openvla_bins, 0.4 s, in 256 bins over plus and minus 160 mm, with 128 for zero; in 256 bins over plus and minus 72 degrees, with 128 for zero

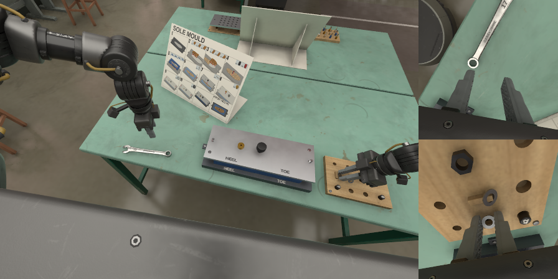R 508 135 715, -38 40 84, -25 83 -50, 18. L -207 -36 686, 0 52 85, -14 -84 52, 38. Base. Head 9 59. Camera 1514, 0 -52 -85

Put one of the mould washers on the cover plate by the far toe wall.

101 106 107 126 136 123 0 128 128 128 128 128 128 88 128 128 128 128 128
